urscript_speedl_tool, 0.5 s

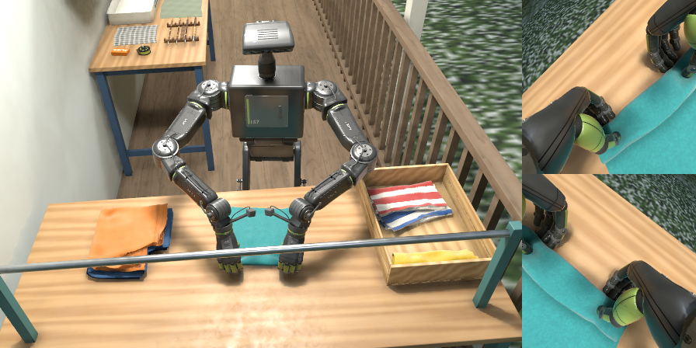R -116 1300 1014, 12 96 25, 14 23 -96, 22, tips 16 25 125, 21 63 125, 4 61 125, -12 63 121, -28 64 109. L 40 1300 1009, -9 96 25, 25 -22 94, 22, tips 15 -25 124, 21 -63 125, 4 -61 125, -13 -61 122, -28 -63 109. Base. Camera 2119, -2 66 75, 100 3 0

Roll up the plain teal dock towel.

speedl(in_tool([0.000, -0.002, 0.002, 0.13, 0.02, 0.00]), a=5) # right
rq_move(216) # right
set_thumb([-0.001, -0.002, 0.000]) # right
set_index([0.000, -0.015, 0.000]) # right
set_middle([0.000, -0.016, 0.000]) # right
set_ring([0.000, -0.013, 0.000]) # right
set_little([0.000, -0.012, 0.000]) # right
speedl(in_tool([0.001, 0.001, 0.000, -0.12, 0.02, 0.00]), a=5) # left
rq_move(216) # left
set_thumb([0.000, 0.000, 0.000]) # left
set_index([0.000, 0.014, 0.000]) # left
set_middle([0.000, 0.016, 0.000]) # left
set_ring([0.000, 0.018, 0.000]) # left
set_little([-0.001, 0.016, 0.000]) # left
set_base([0.000, 0.000, 0.000])
